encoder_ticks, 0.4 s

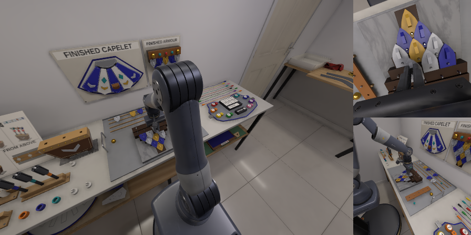R joints 0 31 94 1 55 0, 479 3 92, 0 1 -100, 1 100 1, 8. Torso joints 468. Base. Camera 11 115 675, 61 -33 -72, -48 -88 0
2048,2397,3119,2056,2677,2048,8,468,0,0,2048

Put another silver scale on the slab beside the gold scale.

2050,2393,3129,2055,2674,2047,6,468,0,0,2048
